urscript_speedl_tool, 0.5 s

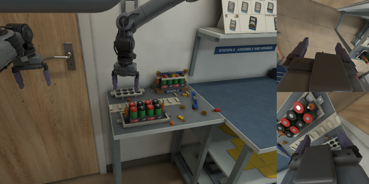R -52 377 702, 0 100 0, -98 0 19, 92. L -436 334 641, 0 100 0, 95 0 30, 94. Base. Camera 507, 1 49 87, 100 -2 0

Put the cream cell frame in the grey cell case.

speedl(in_tool([-0.136, 0.020, 0.051, 0.00, -0.01, -1.75]), a=5) # right
rq_move(4) # right
speedl(in_tool([0.000, 0.000, 0.000, 0.00, 0.00, 0.00]), a=5) # left
rq_move(0) # left
set_base([0.000, 0.000, 0.000])
